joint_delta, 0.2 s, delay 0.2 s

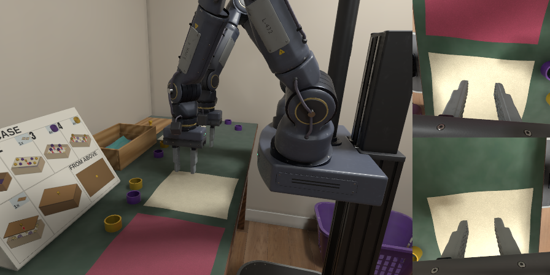R joints -23 47 9 112 -41 39 -24, 372 -12 138, 0 0 -100, -100 0 0, 37. L joints 0 31 -1 123 -40 32 -56, 372 208 137, 0 0 -100, 100 0 0, 37. Torso joints 584. Base. Camera 143 874 464, 23 -92 -32, -97 -25 2

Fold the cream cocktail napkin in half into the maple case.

R499523487498486478508500 L496528484499481472516500
